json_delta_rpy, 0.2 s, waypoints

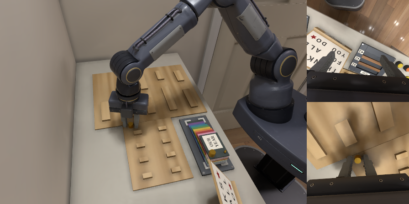R 548 -337 15, 0 0 -100, -77 64 0, 27. L 460 183 196, 0 0 -100, 0 100 0, 110. Base. Camera 747 60 551, -42 -58 -70, -83 56 3

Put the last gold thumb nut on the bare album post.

{"right": {"position": {"x": -0.1, "y": 0.4, "z": 0.7}, "rotation": {"roll": 0.0, "pitch": -0.2, "yaw": -0.8}, "grip": 0.10}, "left": {"position": {"x": 0.1, "y": 0.0, "z": 0.1}}, "base": {"forward": 0.3, "left": -0.2, "turn_left": 0.1}}
